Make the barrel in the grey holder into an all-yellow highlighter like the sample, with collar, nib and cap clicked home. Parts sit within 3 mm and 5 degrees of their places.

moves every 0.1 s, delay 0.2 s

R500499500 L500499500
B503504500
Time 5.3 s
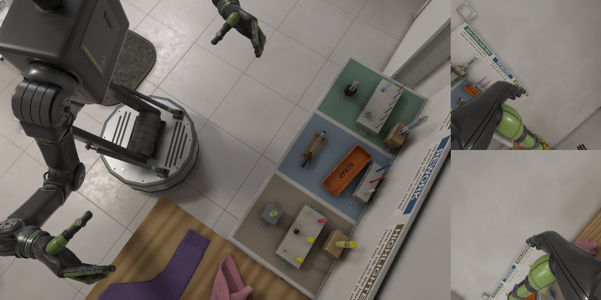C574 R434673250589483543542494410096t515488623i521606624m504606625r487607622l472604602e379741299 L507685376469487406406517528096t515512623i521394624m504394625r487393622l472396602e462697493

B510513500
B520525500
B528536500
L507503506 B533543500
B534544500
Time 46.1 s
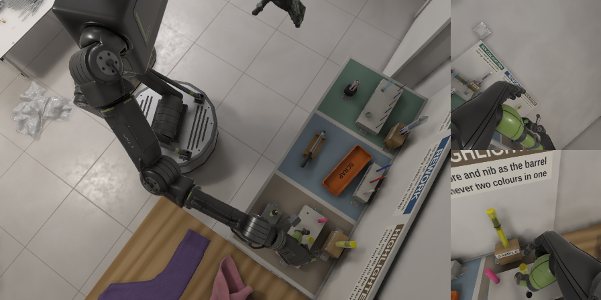C574 R565747253562572531544501410024t515520625i515574625m506543574r490540566l479539560e456715294 L535685400469487406406517528096t515512623i521394624m504394625r487393622l472396602e490697517

hold
hold
R499498501
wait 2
R499503502499500499500t500506500i500495500
R500507503499499499500
R500509503t500506500i500495500
R500508502t500505500i500495500
R499507501t500505500i500495500
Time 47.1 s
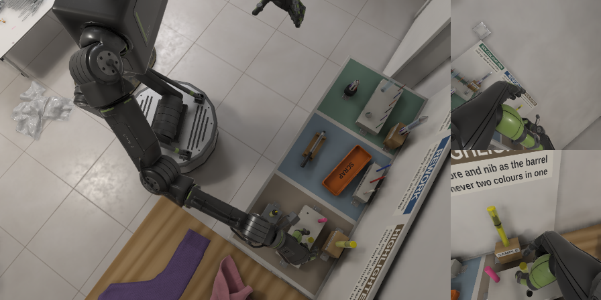C574 R566750253562572531545500411017t515525625i515570625m506543574r490540566l479539560e456716295 L535685400469487406406517528096t515512623i521394624m504394625r487393622l472396602e490697517

R499504501t500505500i500495500
Rt500505500i500495500
Rt500505500i500495500
Rt500505500i500494500
Rt500503499i500497499
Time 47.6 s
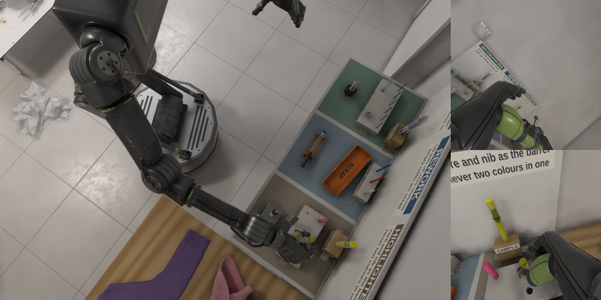C574 R566753254562572531545500411006t515532625i515563626m506543574r490540566l479539560e456716295 L535685400469487406406517528096t515512623i521394624m504394625r487393622l472396602e490697517

Rt500508497i501492497m500500499r500500498l500501499
Rt501513495i502487495m500500497r500500497l500500497
R499494500t501515495i502486495l501500497
R498487501m500500497r500500497l501500497
R494477505499502500500m500500497r500500497e490500494
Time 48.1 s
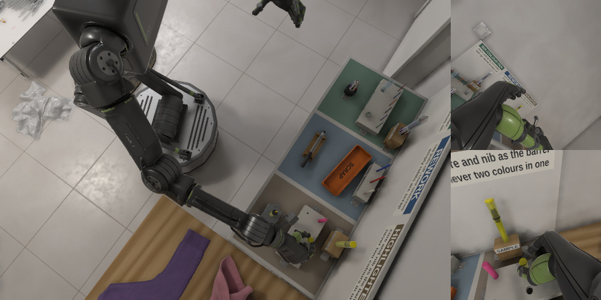C574 R566751254562572531545500411003t515534624i515561625m507543572r490540563l479539557e456716295 L535685400469487406406517528096t515512623i521394624m504394625r487393622l472396602e490697517

R489469509499505500500m500500497l500500498e483502493
R482464514500506500500m500500497r500500497l500500498
R477462518500507500500
R473463521500507500500m500500497r500501497l500501498
R471465522500507500500
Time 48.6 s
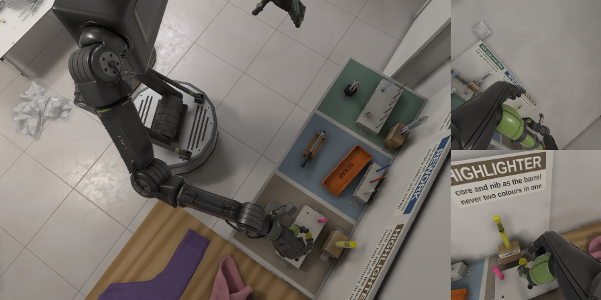C574 R559736258564572525537499407003t515534624i515561625m507544568r490540560l479539554e446718292 L535685400469487406406517528096t515512623i521394624m504394625r487393622l472396602e490697517

R469468523501507500500t502514495m500500497r500501498l500501498
R469470524501507500500
R471477523500506500500
R474485520500505500500t502514496m500501498r500501499l500501499
R482496514500504500500
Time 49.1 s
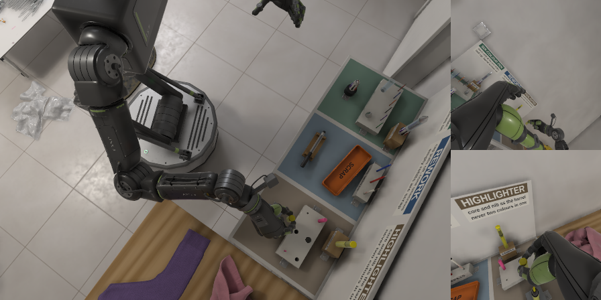C574 R543720269568572516524499403003t515534624i515561625m507544564r490541557l478540552e435721291 L535685400469487406406517528096t515512623i521394624m504394625r487393622l472396602e490697517

R489504508
R495505504r499502499
R499501501501500500500
hold
R499499501
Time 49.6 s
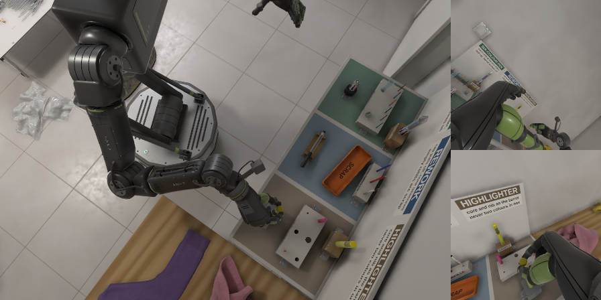C574 R537720273569572513519500402004t515534624i515561625m507545563r490543556l478541551e432723293 L535685400469487406406517528096t515512623i521394624m504394625r487393622l472396602e490697517

hold
R498502500
R498506498
R499509498
R499511500
R499513501
